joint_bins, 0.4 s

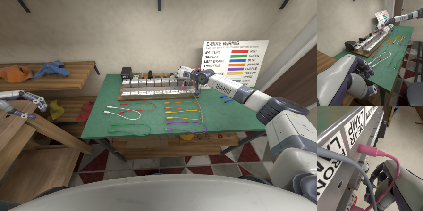R joints 65 42 -75 77 76 -15 -72, 761 -197 77, 86 -9 -50, 14 99 6, 0, tips 18 35 105, 19 56 108, 7 45 63, -10 43 56, -22 42 51. L joints 78 95 -81 83 146 -83 -49, 390 479 183, -25 -49 -84, -75 64 -15, 24, tips 15 -28 124, 21 -66 125, 4 -66 125, -12 -67 122, -27 -69 109. Torso joints 675. Base. Camera 125 -4 540, 61 -3 -79, -5 -100 0

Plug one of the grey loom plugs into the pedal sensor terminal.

127 128 128 128 128 129 128 0 129 133 124 129 124 124 128 128 128 128 128 128 128 128 128 128 128 128 128 128 128 128 62 128 128 128 128 128 128 128 128 128 128 128 128 128 128 128 128 128 128 128
